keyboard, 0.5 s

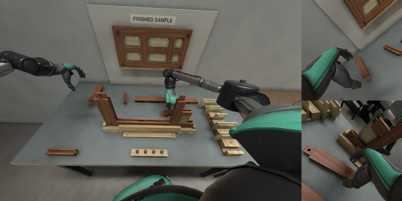R 158 502 421, 0 100 0, 21 0 -98, 66, tips 15 6 125, 23 87 125, 6 87 125, -10 40 66, -22 39 60. L -372 330 439, 1 98 18, -9 19 -98, 79, tips 15 0 125, 24 -93 125, 6 -93 125, -10 -40 66, -21 -39 60. Base. Head -24 41. Camera 1325, 3 72 69, 100 -4 0

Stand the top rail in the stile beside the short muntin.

R> d1 f39 s1 q1 L> x1
